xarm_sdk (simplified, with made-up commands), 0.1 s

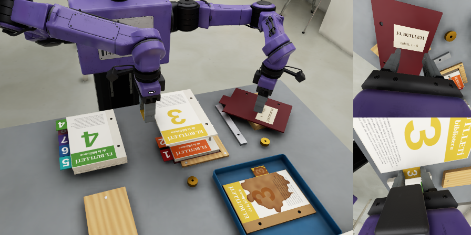R 461 -15 142, 0 -1 -100, 100 0 0, 43. L 451 388 75, 0 0 -100, 70 -71 0, 58. Base. Camera 1090 -183 726, -68 28 -68, 33 94 6
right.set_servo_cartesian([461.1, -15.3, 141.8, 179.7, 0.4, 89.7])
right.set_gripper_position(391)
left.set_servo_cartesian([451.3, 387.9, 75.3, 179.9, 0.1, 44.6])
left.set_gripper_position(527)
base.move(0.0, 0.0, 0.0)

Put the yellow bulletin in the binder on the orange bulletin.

right.set_servo_cartesian([428.6, 22.0, 130.9, 179.9, 0.0, 89.9])
right.set_gripper_position(301)
left.set_servo_cartesian([451.2, 387.9, 75.3, 179.9, 0.1, 44.6])
